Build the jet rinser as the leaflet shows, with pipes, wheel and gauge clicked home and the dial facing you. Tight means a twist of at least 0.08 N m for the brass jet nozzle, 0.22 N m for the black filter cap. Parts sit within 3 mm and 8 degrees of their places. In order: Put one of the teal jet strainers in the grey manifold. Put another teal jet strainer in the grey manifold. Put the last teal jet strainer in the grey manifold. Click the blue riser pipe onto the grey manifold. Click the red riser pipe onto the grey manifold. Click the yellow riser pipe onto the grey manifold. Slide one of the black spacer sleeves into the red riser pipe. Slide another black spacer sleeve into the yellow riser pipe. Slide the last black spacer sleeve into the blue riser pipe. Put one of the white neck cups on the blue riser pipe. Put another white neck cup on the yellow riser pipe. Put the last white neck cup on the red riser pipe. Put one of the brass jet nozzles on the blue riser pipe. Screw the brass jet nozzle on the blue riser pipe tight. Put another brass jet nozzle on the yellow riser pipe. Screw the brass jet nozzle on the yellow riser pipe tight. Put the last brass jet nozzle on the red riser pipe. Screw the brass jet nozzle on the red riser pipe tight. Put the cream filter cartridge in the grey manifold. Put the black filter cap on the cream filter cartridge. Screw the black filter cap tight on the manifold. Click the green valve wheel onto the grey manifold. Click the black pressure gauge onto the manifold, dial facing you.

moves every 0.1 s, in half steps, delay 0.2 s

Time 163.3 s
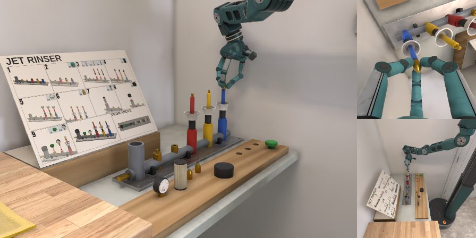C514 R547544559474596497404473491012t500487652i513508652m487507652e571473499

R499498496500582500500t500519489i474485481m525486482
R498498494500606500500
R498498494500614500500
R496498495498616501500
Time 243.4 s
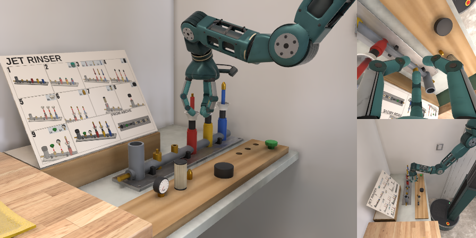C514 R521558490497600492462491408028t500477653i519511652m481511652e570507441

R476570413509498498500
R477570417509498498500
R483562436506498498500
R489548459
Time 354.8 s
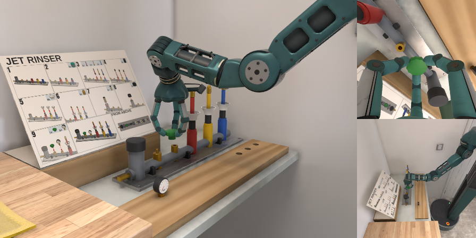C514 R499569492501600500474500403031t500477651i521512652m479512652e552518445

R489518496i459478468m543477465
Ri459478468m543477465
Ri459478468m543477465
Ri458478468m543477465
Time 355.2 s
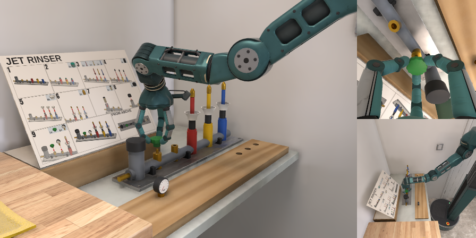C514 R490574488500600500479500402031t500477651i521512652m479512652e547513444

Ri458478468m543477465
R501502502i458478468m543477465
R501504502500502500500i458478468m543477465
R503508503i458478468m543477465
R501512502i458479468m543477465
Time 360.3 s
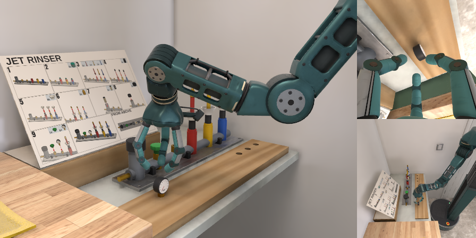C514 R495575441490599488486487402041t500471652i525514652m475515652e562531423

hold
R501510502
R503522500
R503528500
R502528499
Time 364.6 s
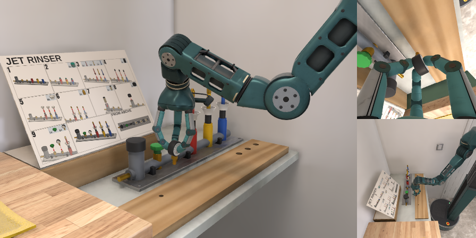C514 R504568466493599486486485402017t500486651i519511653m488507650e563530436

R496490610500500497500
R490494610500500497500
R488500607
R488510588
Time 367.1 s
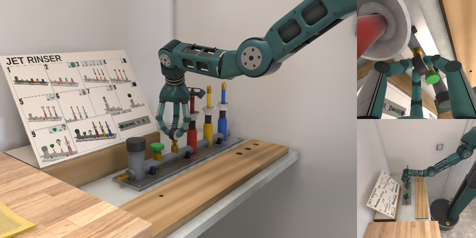C514 R502573506496599485486485402014t500488650i520511653m490506650e554513457

Rt500523482i456474462m530482470
R501502502t500522484
Rm529483471
hold
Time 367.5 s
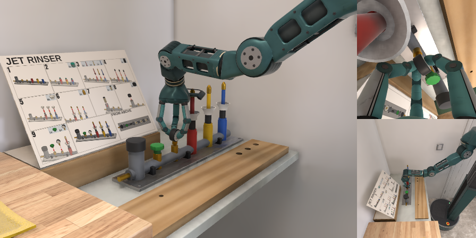C514 R502574506496599485486485402009t500493647i521512653m493504648e554513457

hold
R501502502
R501506502
R503514500
R503522500
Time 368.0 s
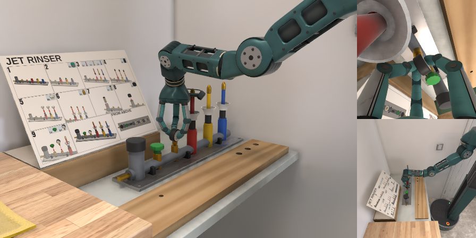C514 R502574506496599485486485402009t500493647i521512653m493504648e554512458

R503526500
R502530499
R503532497
R503534497
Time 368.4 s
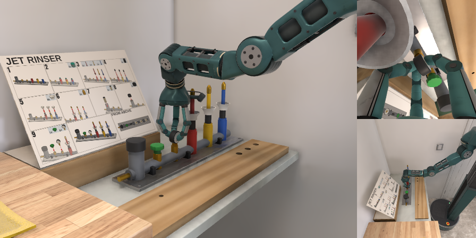C514 R501576506495599486486485402009t500494647i521512653m493504647e554511458

R505534496
hold
hold
R505522496
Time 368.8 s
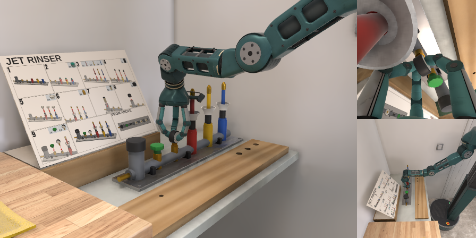C514 R501576507495599485486485402009t500494647i521512652m494504647e553510459

R505510496
R505502496
R506494495
hold
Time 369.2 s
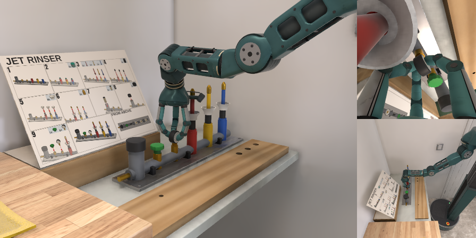C514 R501576507496599485486485402009t500494647i521512652m494504647e553511458

R503494495
hold
hold
R505494496500498500500t500521484i456475464m528484472
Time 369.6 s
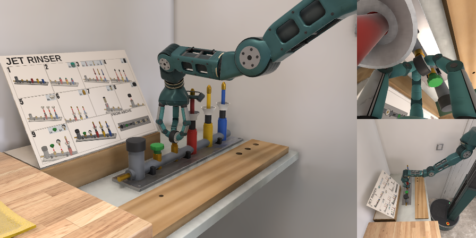C514 R501576507496599485485485402009t500493647i521512652m494504647e554512458

Rt500512491i465480476m520489483
Rt500493501i485491493m499501498
R505494496500496500500t500479505i502501500m483510505
Rt500477505i504502500m480512505
R503494497t500478505i505503500m479512505
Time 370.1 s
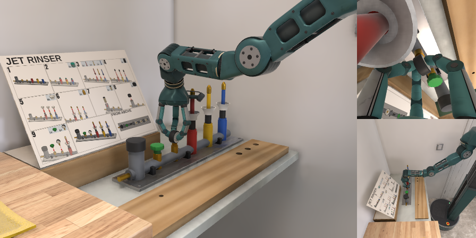C514 R502576506496599485487485402016t500487648i521512652m490506648e554512458

R499478498t500492501m490506502
R500460497500502500500t500499500i502501500m498501500
R508448491502498499500t500503500m502499500
R521446482504490499500t500503500
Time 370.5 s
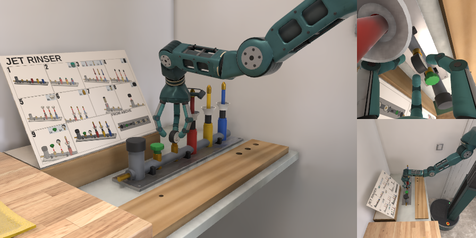C514 R502571506496599485487485402046t500468653i526515652m472516653e555513457

R541446468504480499500
R558450454507472499500
R566456445509466498500
R567460443509464498500
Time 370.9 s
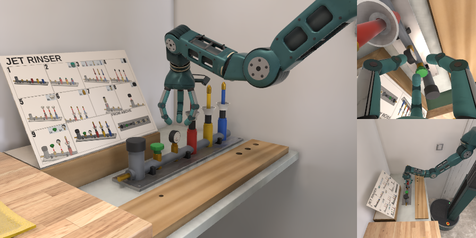C514 R509560500498599489499489401042t500471653i526515652m474515653e561522452

R566464445507464499500
R567468446507466499500
R567474446507466499500i499500500
R564478449507466499500
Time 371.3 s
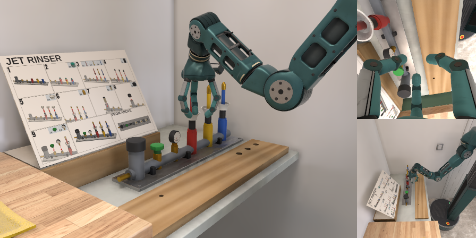C514 R523553489500600495523496403042t500471653i526515652m474515653e571532443

R552486459506474500500
R535494470503482500500
R518500485500490500500
hold
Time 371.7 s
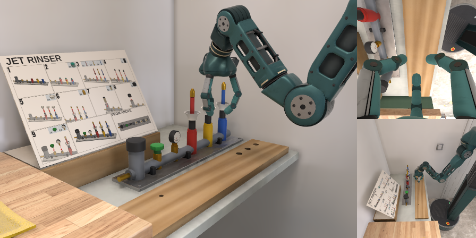C514 R534549481500600500541500409042t500471653i525515652m474515653e580537437

R501500502
hold
hold
hold
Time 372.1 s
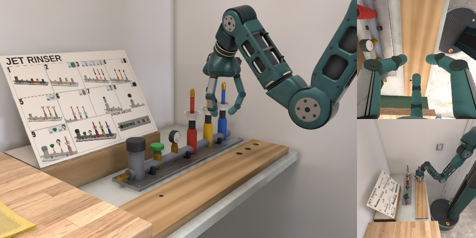C514 R535549480500600500542500409042t500471653i525515652m474515653e581538436

hold
hold
hold
hold
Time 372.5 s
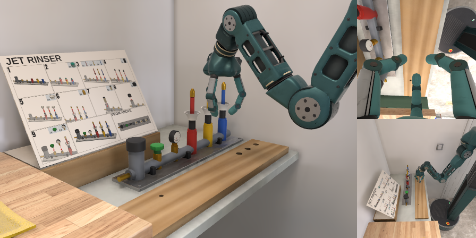C514 R535549480500600500542500409042t500471653i525515652m474515653e581538436

hold
hold
hold
hold
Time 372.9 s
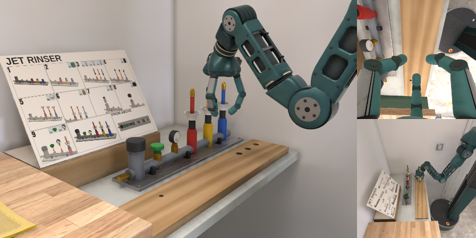C514 R535549480500600500542500409042t500471653i525515652m474515653e581538436

done
